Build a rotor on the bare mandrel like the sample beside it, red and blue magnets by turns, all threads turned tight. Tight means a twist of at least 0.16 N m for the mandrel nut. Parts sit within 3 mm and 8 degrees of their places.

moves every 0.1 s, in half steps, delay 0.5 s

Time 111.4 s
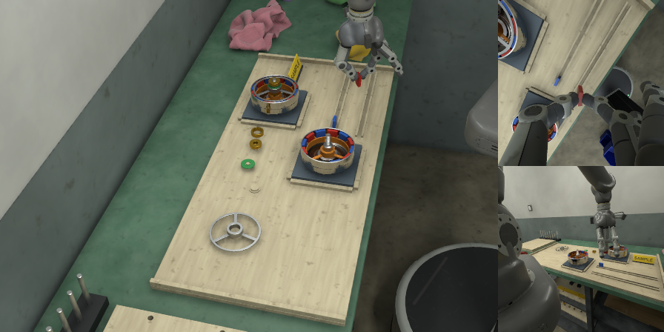C543 R560751610504600505596495526002t500485675i530605671m500510677r470601673e621623560

R455504394501446504500
R457520401501448504500
R460536412499454504500
R471552435500468502500
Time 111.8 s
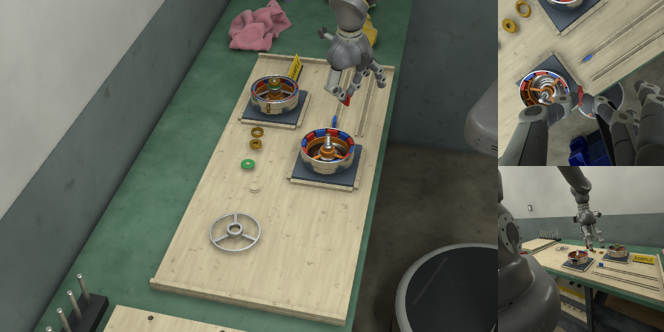C543 R549749587500600509576494564002t500485675i530597675m500510677r470595676e624622554

R483556463500480502500
R492544483
R499526498498498501500
R501512502
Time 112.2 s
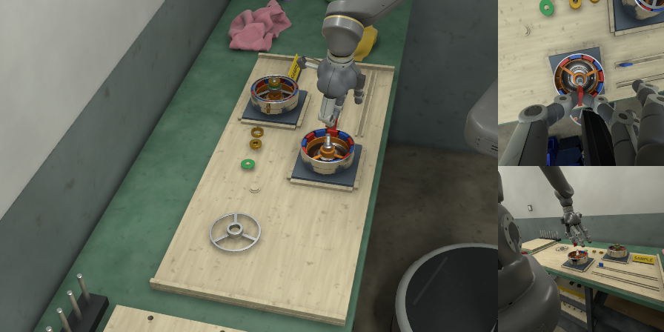C543 R539751563494599510544493590002t500485675i530595676m500510677r470594676e622624548

hold
hold
hold
hold
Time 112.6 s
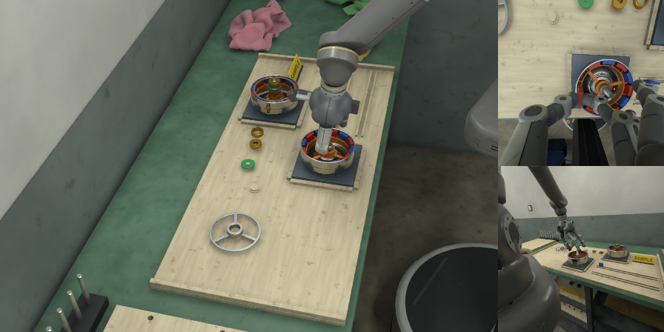C543 R534762553492599509527493596002t500485675i530595676m500510677r470594676e614629544

R500504500502498500500
R502510500504496501500
R502522500
R502530500
R502524499
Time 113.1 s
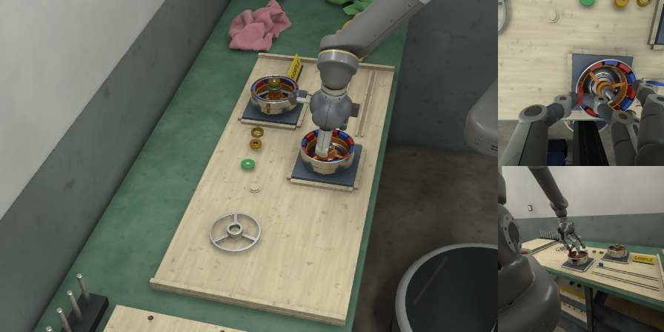C543 R534764553492599508527494596002t500485675i530595676m500510677r470594676e613629544

R504512499
R504506499
R502504500
hold
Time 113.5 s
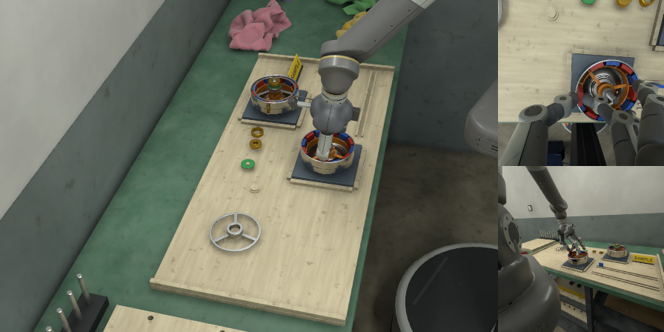C543 R534767553491599510525493596002t500485675i530595676m500510677r470594676e612630543

hold
hold
Rt500511495m500482491
Rt500501500m500499500
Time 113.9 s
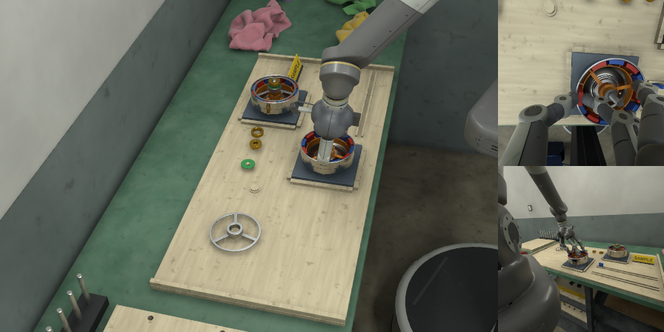C543 R535770553491599510525493596002t500485675i530595676m500510677r470594676e610631542

Rt500498500m500501500
Rt500497500m500502500
R500502500t500496499m500503499
Rt500492500i500509496m500509500r500509496
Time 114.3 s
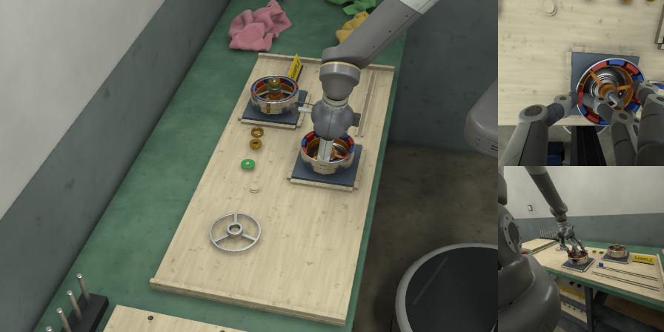C543 R535770553491599510525493596002t500485675i530595676m500510677r470594676e610631542

Rt500491500i500519490m500509500r500519490
Rt500495501i500520488r500520488
Rt500499501i500516489r500516489
Ri500513490r500513490
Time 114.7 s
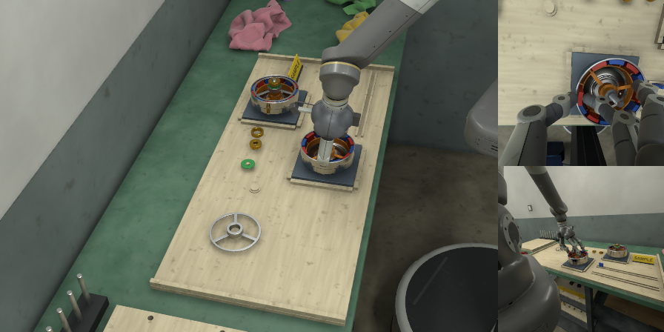C543 R535770553491599510525493596007t500483675i530595676m500513678r470594676e610631542

R500490500i500509493r500509493
R502472500
R502454507500506498500i500503498r500503498
R505440522500518498500
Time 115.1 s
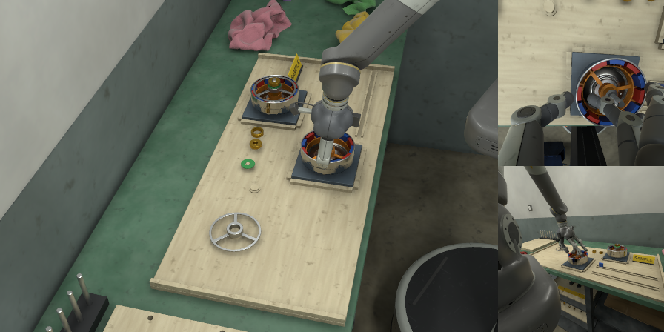C543 R535771553491599510525493596024t500475675i530613666m500522678r470613666e610632542

R508448549499540498500
R514472584497568495500e500498506
R518494610495590495500i500502498r500502498
R521504621495600495500i500502498r500502498
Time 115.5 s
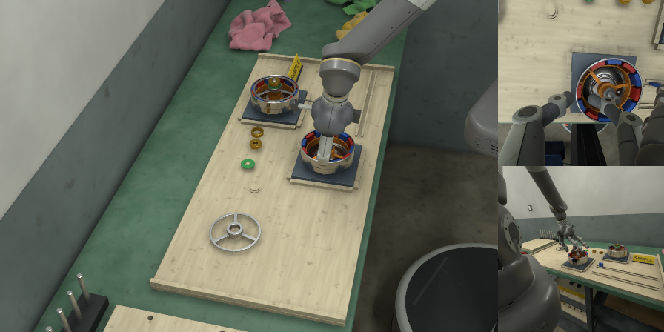C543 R535767553491599510526493596024t500476676i530624658m500523678r470623658e612630542

R525520630495604497500
R525544632492606498500
R522564619494596499500
R518574599496580501500i500503497r500503497
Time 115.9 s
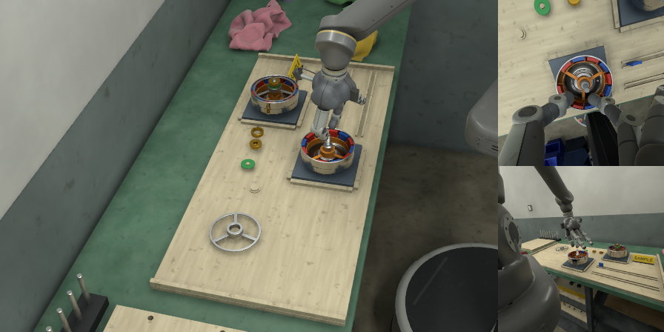C543 R538758567498599510561493579024t500476676i530623659m500523678r470623659e616628545

R515564570498556501500
R509542537500530502500
R503522513
hold
